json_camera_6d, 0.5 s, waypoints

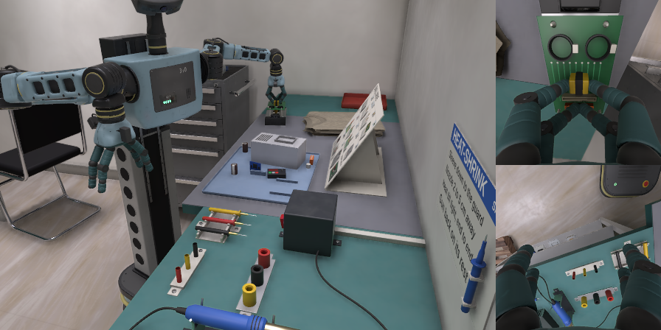R -295 21 882, 2 91 42, 60 -35 72, 112, tips 19 -66 131, 19 66 131, -19 66 131, -19 -66 131. L 147 -333 1922, 6 84 54, -99 -1 14, 19, tips 19 18 130, 19 -17 131, -19 -4 130, -19 7 130. Base. Camera 602, -2 -91 -42
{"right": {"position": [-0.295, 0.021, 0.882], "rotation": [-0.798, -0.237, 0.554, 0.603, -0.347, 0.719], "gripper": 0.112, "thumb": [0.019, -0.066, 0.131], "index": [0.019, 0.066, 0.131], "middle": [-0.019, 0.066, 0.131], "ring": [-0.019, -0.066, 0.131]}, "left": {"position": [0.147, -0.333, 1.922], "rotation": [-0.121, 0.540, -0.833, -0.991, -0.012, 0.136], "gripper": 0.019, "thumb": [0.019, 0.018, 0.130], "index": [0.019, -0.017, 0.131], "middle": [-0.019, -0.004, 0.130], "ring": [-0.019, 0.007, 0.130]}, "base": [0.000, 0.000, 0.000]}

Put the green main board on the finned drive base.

{"right": {"position": [-0.295, 0.021, 0.882], "rotation": [-0.798, -0.239, 0.554, 0.603, -0.347, 0.718], "gripper": 0.112, "thumb": [0.019, -0.066, 0.131], "index": [0.019, 0.066, 0.131], "middle": [-0.019, 0.066, 0.131], "ring": [-0.019, -0.066, 0.131]}, "left": {"position": [0.147, -0.332, 1.922], "rotation": [-0.122, 0.541, -0.832, -0.991, -0.013, 0.137], "gripper": 0.036, "thumb": [0.019, 0.027, 0.131], "index": [0.019, -0.024, 0.131], "middle": [-0.019, -0.023, 0.131], "ring": [-0.019, 0.023, 0.131]}, "base": [0.000, 0.000, 0.000]}
